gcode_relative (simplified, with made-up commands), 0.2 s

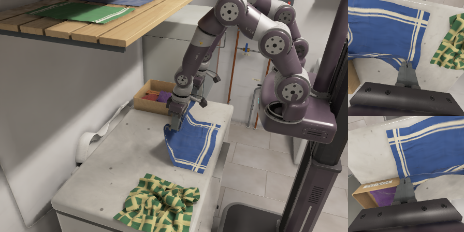R 441 -33 159, 13 0 -99, 1 100 0, 3. L 445 214 158, 13 0 -99, 2 100 0, 2. Base. Camera 149 1104 812, 27 -79 -54, -94 -33 2

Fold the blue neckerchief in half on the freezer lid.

T1 G91 G1 X-0.8 Y2.3 Z-16.1 A-0.1 B0.2 C0.1 S1.1
T2 G91 G1 X-1.3 Y3.2 Z-15.9 A0.0 B0.0 C0.0 S0.0
